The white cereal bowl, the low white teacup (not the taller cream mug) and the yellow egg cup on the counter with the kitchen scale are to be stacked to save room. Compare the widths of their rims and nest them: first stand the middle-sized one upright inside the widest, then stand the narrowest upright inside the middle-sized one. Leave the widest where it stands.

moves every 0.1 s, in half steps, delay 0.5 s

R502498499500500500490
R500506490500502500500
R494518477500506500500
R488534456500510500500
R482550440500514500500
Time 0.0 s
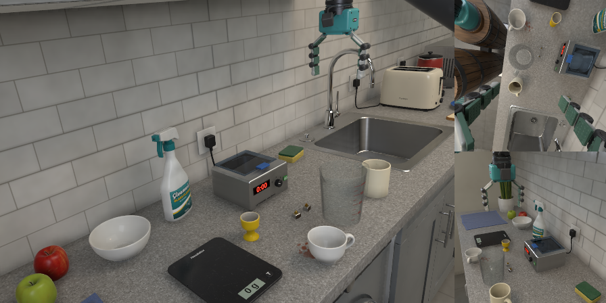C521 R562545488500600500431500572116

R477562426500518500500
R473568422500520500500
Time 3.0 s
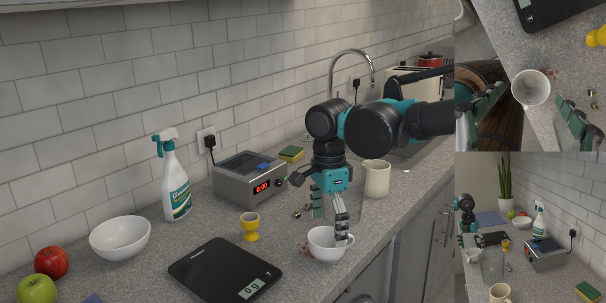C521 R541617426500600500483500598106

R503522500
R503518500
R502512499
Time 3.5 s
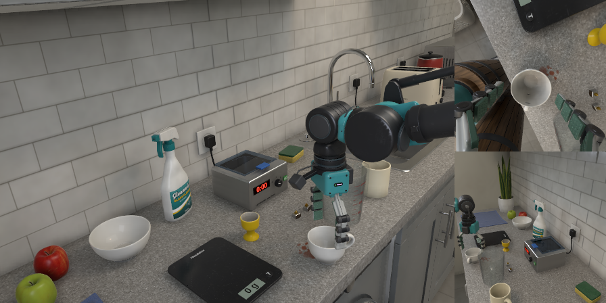C521 R541619426500600500483500598106

R503498500500502500473
hold
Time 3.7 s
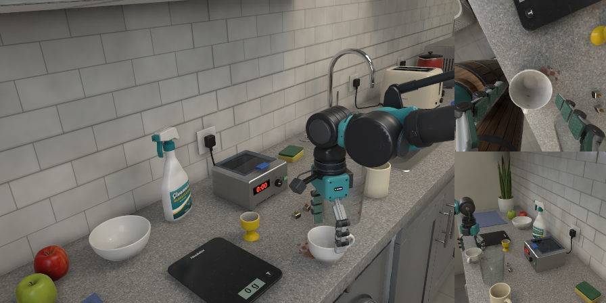C521 R542622426500600500483500598106

hold
hold
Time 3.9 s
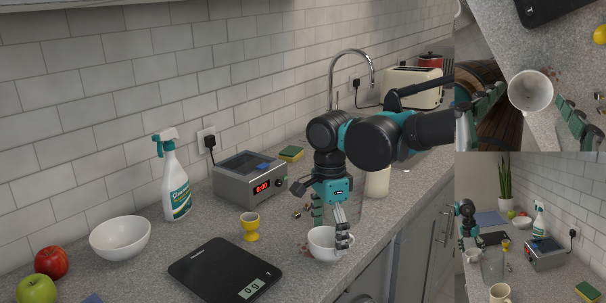C521 R542624426500600500483500598106

hold
hold
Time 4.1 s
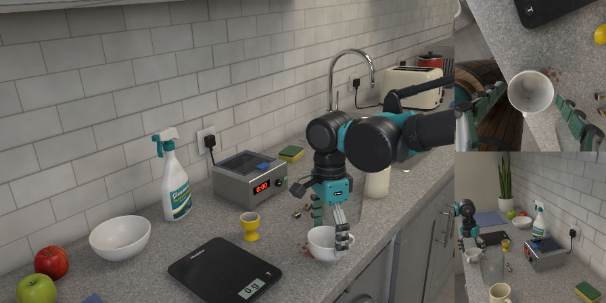C521 R542624426500600500483500598106

hold
hold
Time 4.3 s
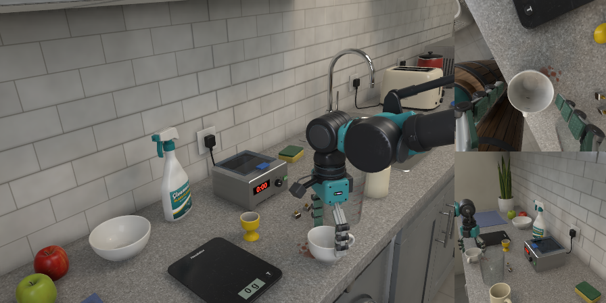C521 R542624426500600500483500599106

R500498500501500502493
R500498500501500502504
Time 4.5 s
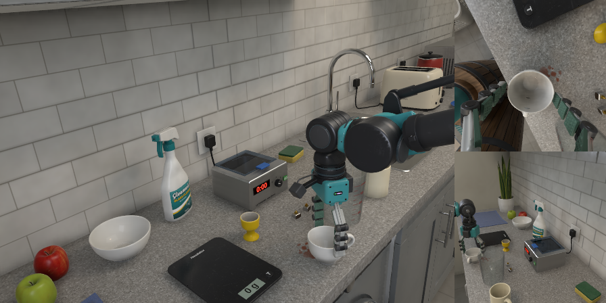C521 R542624426500600500483500599092

R502498499
hold
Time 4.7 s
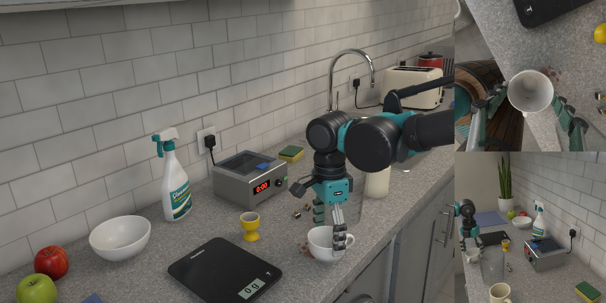C521 R542624426500600500483500599085

hold
hold
hold
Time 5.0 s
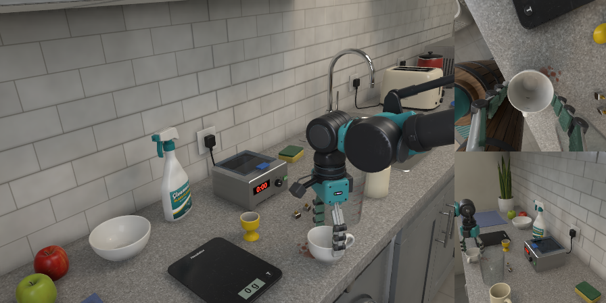C521 R541624426500600500483500599085

hold
hold
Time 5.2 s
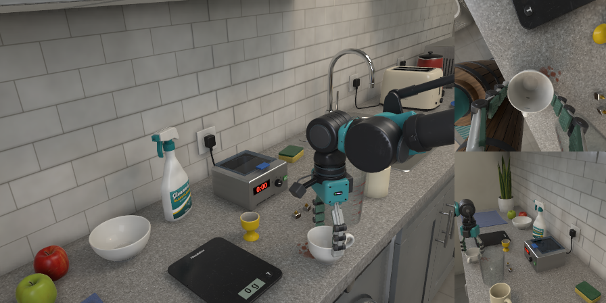C521 R541624426500600500483500599085

R500498497
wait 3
R503480500
R502462499
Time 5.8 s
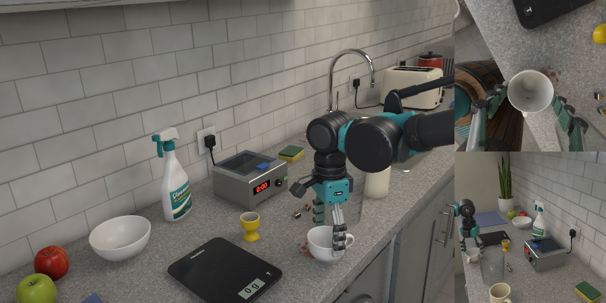C521 R541624426500600500483500599085

R497438500
R490420500
R473410504
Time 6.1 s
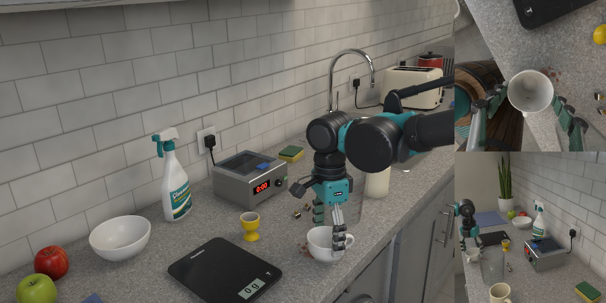C521 R541624426500600500483500599085

R449414507
R425434512
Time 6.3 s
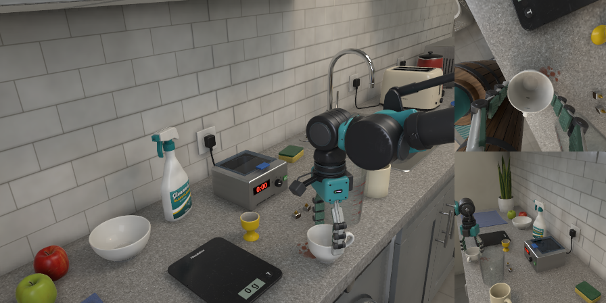C521 R541621426500600500483500599085

R409458514
R400478516
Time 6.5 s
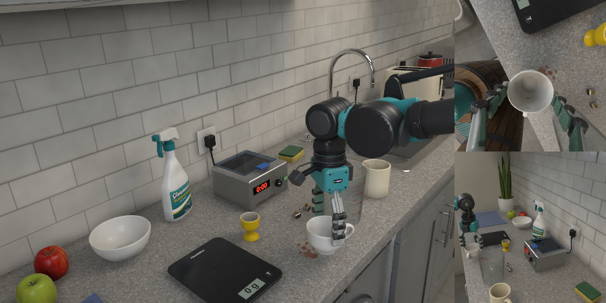C521 R541614426500600500483500599085

R396490517
R394496515
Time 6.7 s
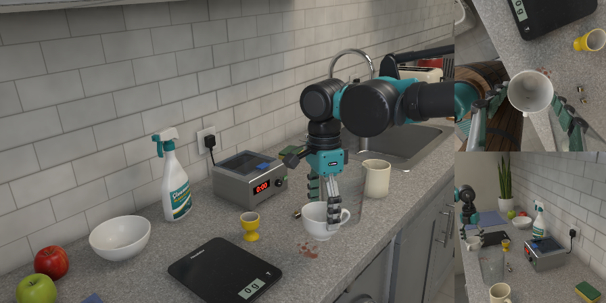C521 R537605427500600500484500599085

R394498515
R396498514
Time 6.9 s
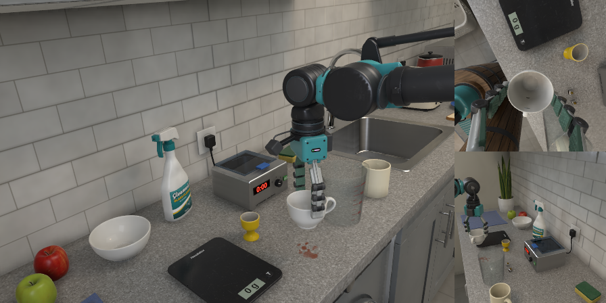C521 R525598428500600500484500599085

R397498516
R396498517
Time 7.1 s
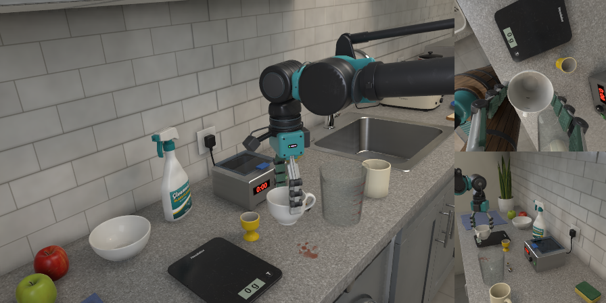C521 R517597430500600500483500599085

R396498517
R394498515
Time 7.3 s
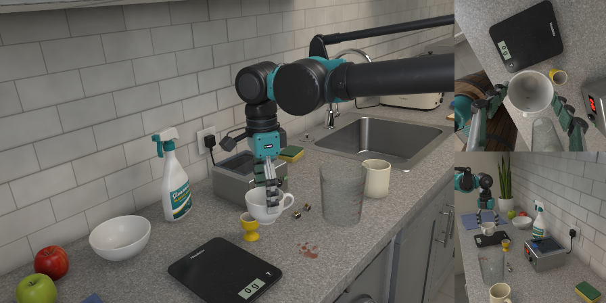C521 R505597431500600500483500599085

R397496516
R397496516
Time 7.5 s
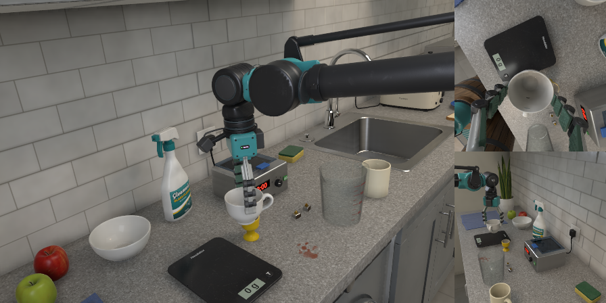C521 R494597433500600500483500599085

R397496516
R394498515
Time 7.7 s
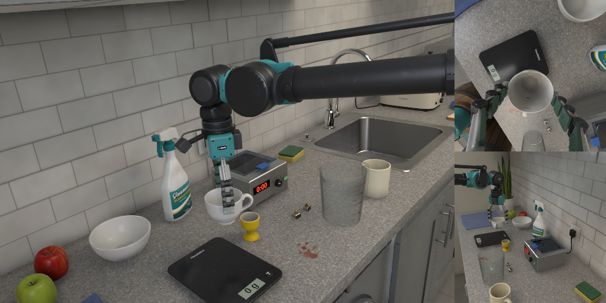C521 R482597434500600500483500599085

R396498517
R397498516
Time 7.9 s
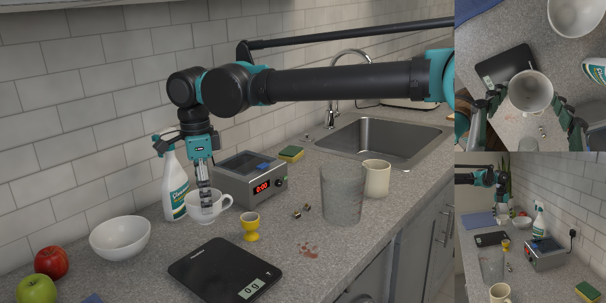C521 R471597436500600500483500599085

R400498516
R407500515
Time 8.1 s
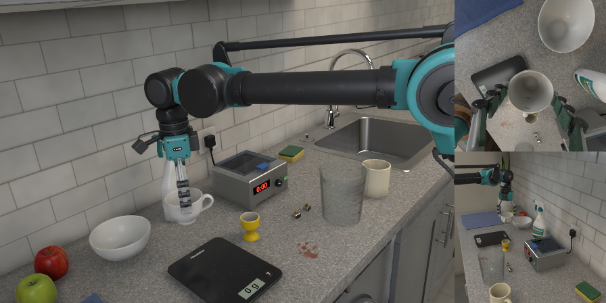C521 R459597438500600500483500599085

R416502513
R431508509501498504500
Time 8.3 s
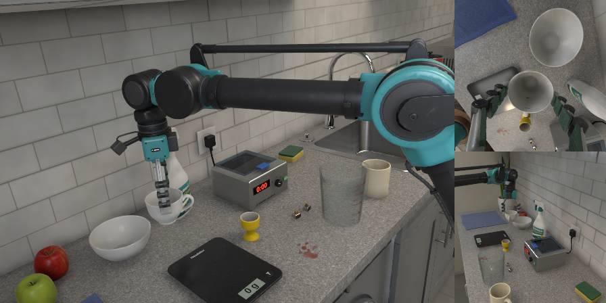C521 R448597439500600500483500599085

R445514508503500507500
R465516505
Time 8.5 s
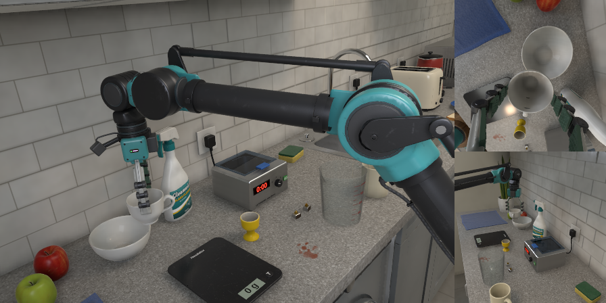C521 R436598441500600500483500599085

R484520503
R497516503500500500500
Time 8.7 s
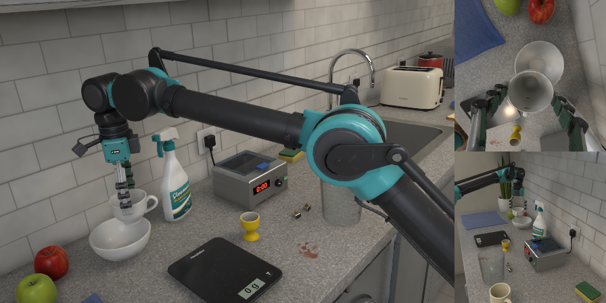C521 R426598442500600500483500599085

R501506502
hold
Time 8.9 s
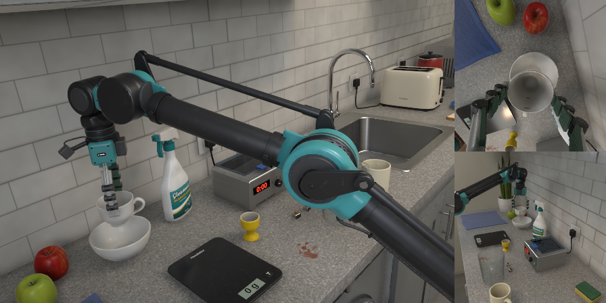C521 R419600443499600500483499599085

hold
hold
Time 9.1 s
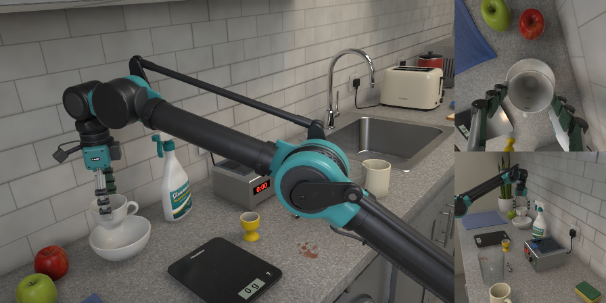C521 R415602444497600502483498599085

hold
hold
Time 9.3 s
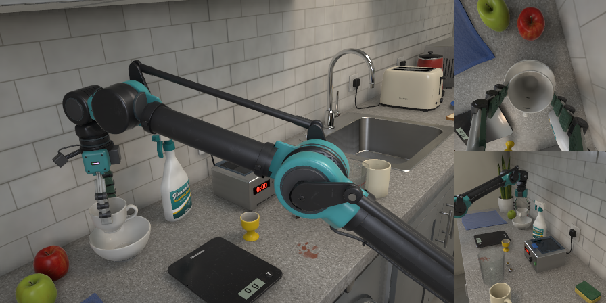C521 R415604444498600501483498599085

R504494499
hold
R504494499
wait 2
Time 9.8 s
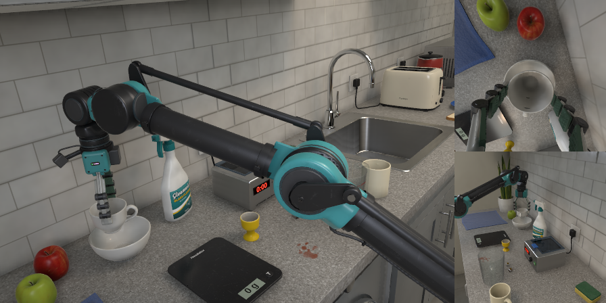C521 R415604444498600501483498599085

R506514501499500498500
R508534504496500495500
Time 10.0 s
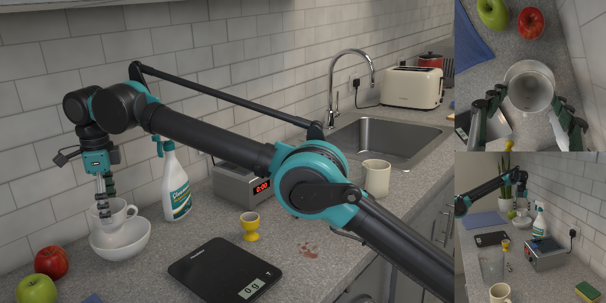C521 R415604444498600501483498599085

R507550505
R505558503
R506552501
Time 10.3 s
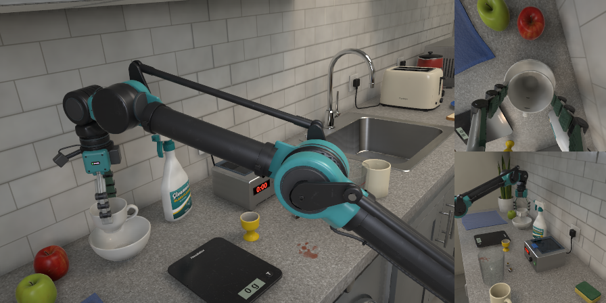C521 R415604444498600501483498599085

R504538499
R502524499
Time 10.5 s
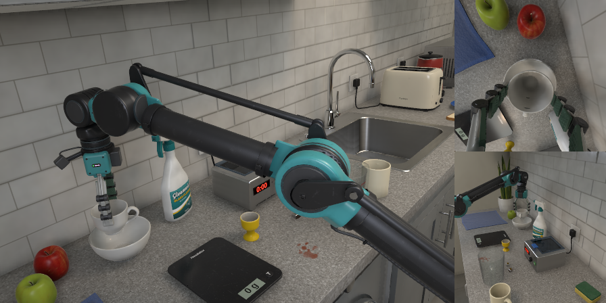C521 R416606444498600501483499599085

R502512499
R503504500
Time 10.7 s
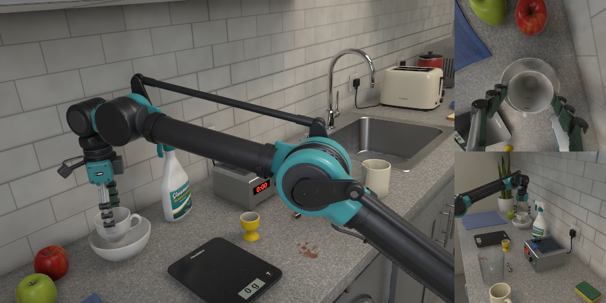C521 R416613445500600500483500599085

hold
hold
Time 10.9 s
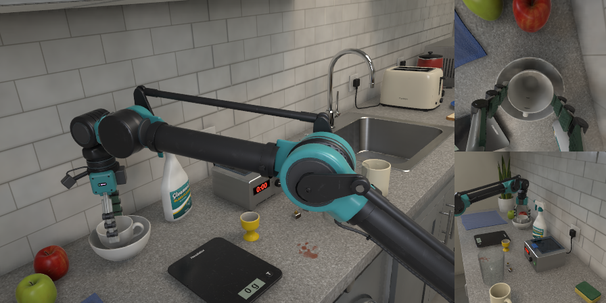C521 R416619445500600500483500599085

hold
R502496499500500500511
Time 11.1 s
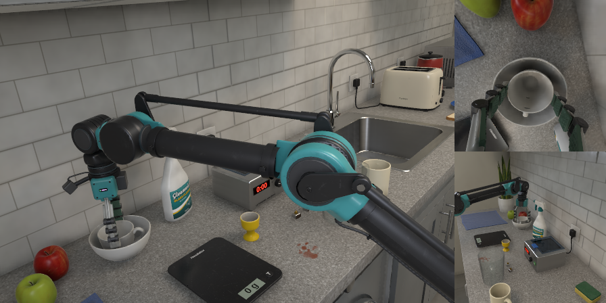C521 R416621445500600500483500599085

hold
hold
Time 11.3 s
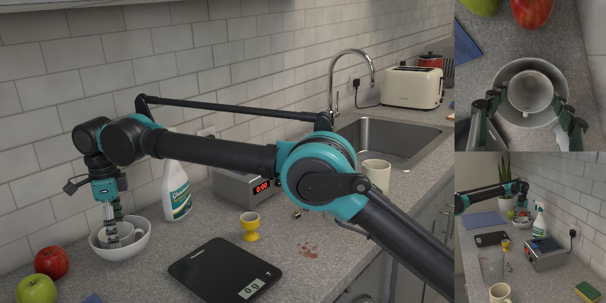C521 R416622445500600500483500599085

R503496500
hold
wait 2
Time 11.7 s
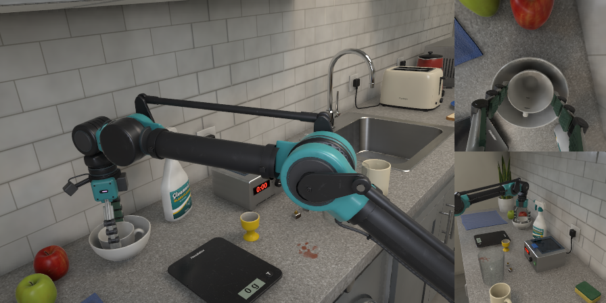C521 R416622445500600500483500599085

hold
R502478499
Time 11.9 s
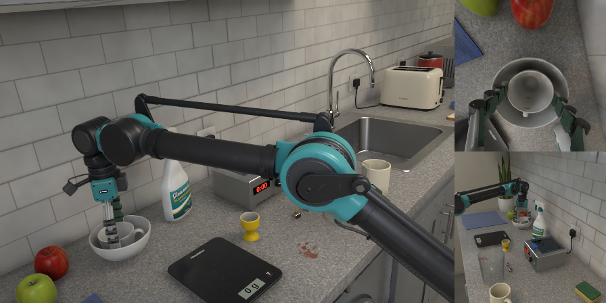C521 R416622445500600500483500599093

R504456499
R521438501
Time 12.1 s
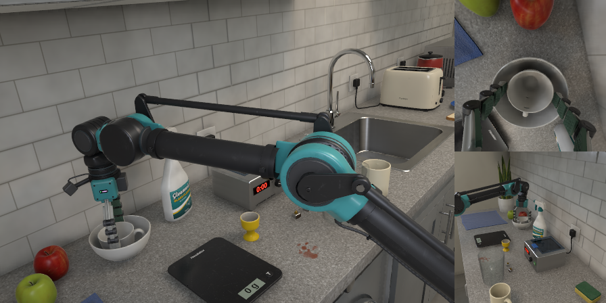C521 R416622445500600500483500599096

R544432503500500500472
R575444507
R600466507
R612482508
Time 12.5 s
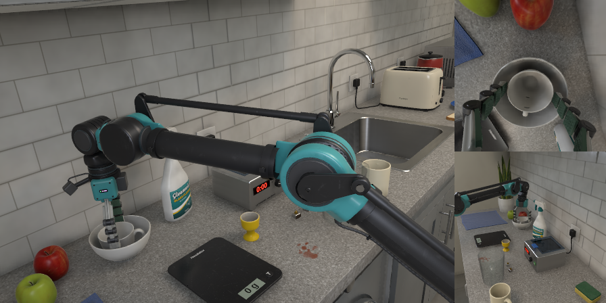C521 R416621445500600500483500599096

R614492508
R613496510
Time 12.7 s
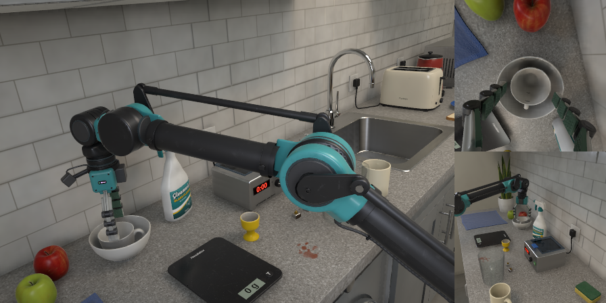C521 R417615445500600500483500599096

R613496510
R612496508
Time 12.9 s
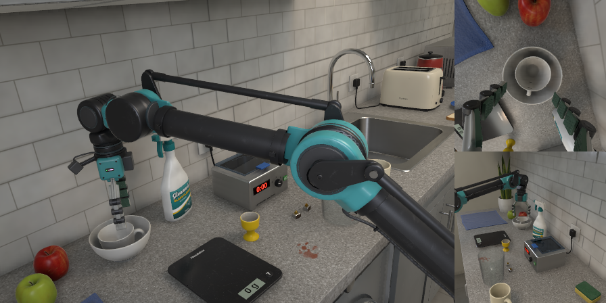C521 R424608446500600500483500599095

R613496510
R613496510
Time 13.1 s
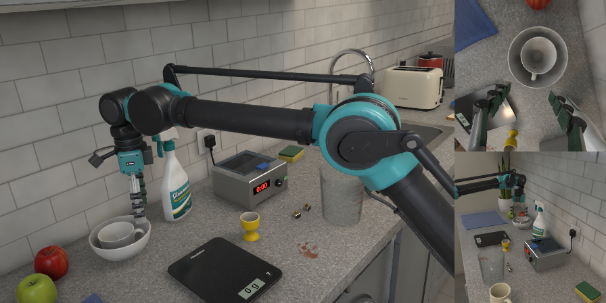C521 R436607447499600500483500599076

R613498510
R609500508
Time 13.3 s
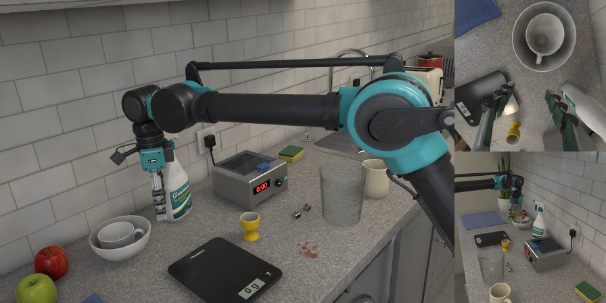C521 R451607448499600500483500599068

R602504508
R585510507
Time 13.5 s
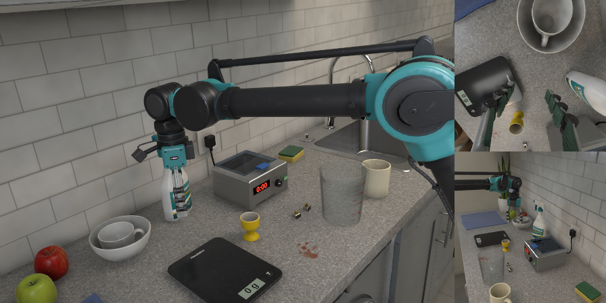C521 R460607449499600500483500599068

R566516506
R539520504
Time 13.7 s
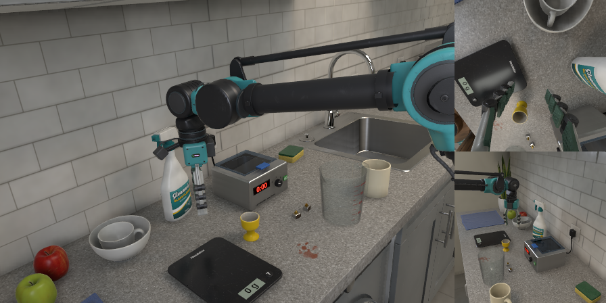C521 R472607450499600500483500599068

R517522502
R504516499
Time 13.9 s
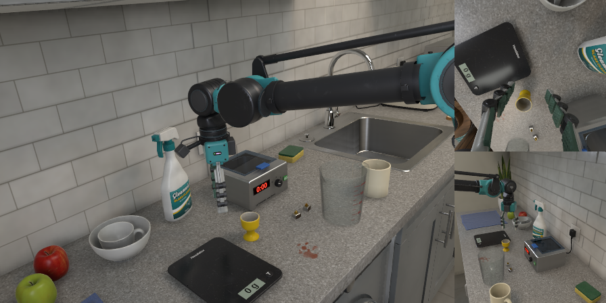C521 R484607451499600500483500599068

R503506497
R502500499
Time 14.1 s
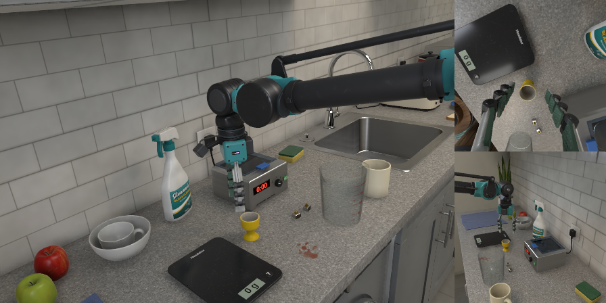C521 R493609452499600500483500599068

hold
hold
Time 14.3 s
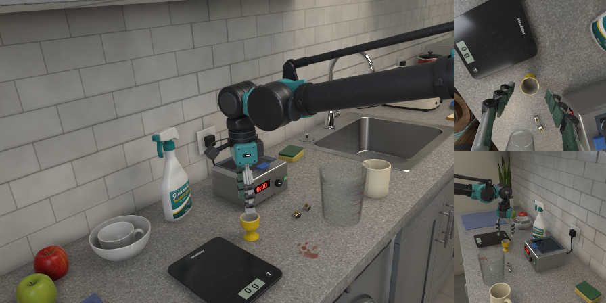C521 R498611453499600500483500599068

hold
hold
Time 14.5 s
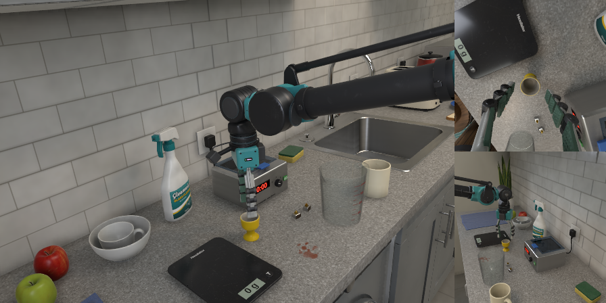C521 R498613453500600500483500599068

hold
hold
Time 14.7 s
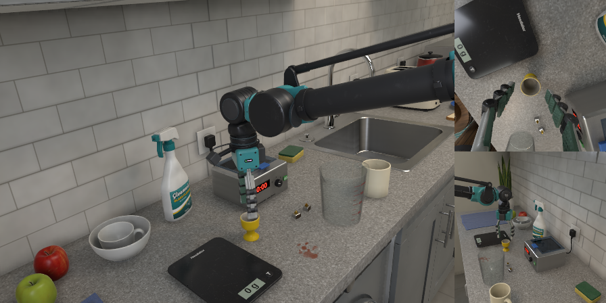C521 R498614453500600500483500599068

hold
R503514500
R506528501
R506528501
R504520502
hold
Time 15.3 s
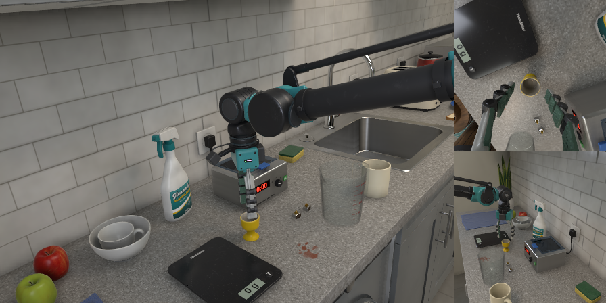C521 R498614453500600500483500599068

R502500499
R502498499502500499476
